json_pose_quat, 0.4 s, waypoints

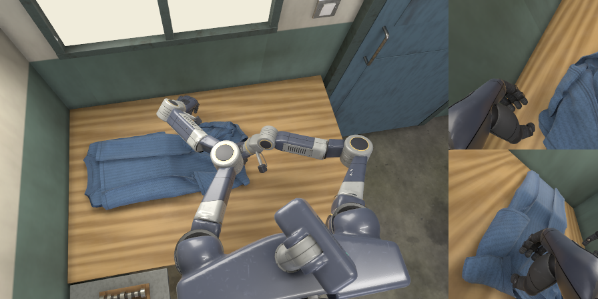R 447 33 55, 0 0 -100, 8 100 0, 41, tips 15 19 124, 21 74 125, 4 75 125, -12 75 121, -27 77 109. L 682 176 93, 0 0 -100, -82 57 0, 36, tips 15 -22 125, 21 -72 125, 4 -72 125, -12 -73 121, -28 -75 109. Base. Camera 0 174 1314, 38 -8 -92, -17 -98 2
{"right": {"position": [0.447, 0.033, 0.055], "rotation": [0.002, -0.042, -0.999, -0.002], "gripper": 0.041, "thumb": [0.015, 0.019, 0.124], "index": [0.021, 0.074, 0.125], "middle": [0.004, 0.075, 0.125], "ring": [-0.012, 0.075, 0.121], "little": [-0.027, 0.077, 0.109]}, "left": {"position": [0.682, 0.176, 0.093], "rotation": [0.000, -0.462, 0.887, 0.001], "gripper": 0.036, "thumb": [0.015, -0.022, 0.125], "index": [0.021, -0.072, 0.125], "middle": [0.004, -0.072, 0.125], "ring": [-0.012, -0.073, 0.121], "little": [-0.028, -0.075, 0.109]}, "base": [0.000, 0.000, 0.000]}

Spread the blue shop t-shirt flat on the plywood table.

{"right": {"position": [0.444, 0.032, 0.027], "middle": [0.004, 0.075, 0.126]}, "left": {"thumb": [0.015, -0.021, 0.125], "index": [0.021, -0.073, 0.126]}}
